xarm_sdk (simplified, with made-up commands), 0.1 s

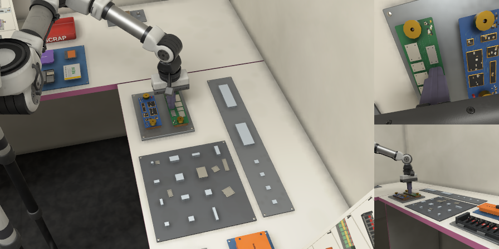R 658 128 30, 0 0 -100, -100 8 0, 0. Base. Camera 389 -861 1018, 21 65 -73, 95 -31 0
arm.set_servo_cartesian([658.4, 128.3, 30.3, -179.7, 0.1, -94.5])
arm.set_gripper_position(0)
base.move(0.0, 0.0, 0.0)

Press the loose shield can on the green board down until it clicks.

arm.set_servo_cartesian([658.5, 128.3, 34.3, -180.1, -0.1, -94.5])
arm.set_gripper_position(1)
